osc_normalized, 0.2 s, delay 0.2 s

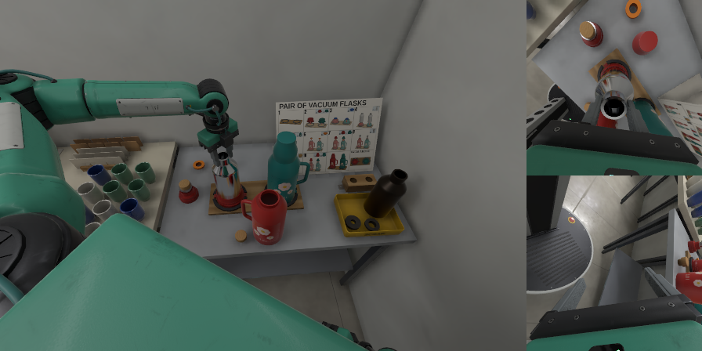R 218 -59 -6, -5 73 -68, 32 65 69, 110. L 505 375 230, 0 1 -100, 96 -27 -1, 44. Base. Head 27 50. Camera 121 37 735, 57 29 -77, 45 -89 0

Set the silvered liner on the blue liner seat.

[0.000, 0.000, 0.000, 0.000, 0.000, 0.000, -1.00, 0.000, 0.000, 0.000, 0.000, 0.000, 0.000, -0.16, 0.000, 0.000, 0.000, 0.000, 0.000]
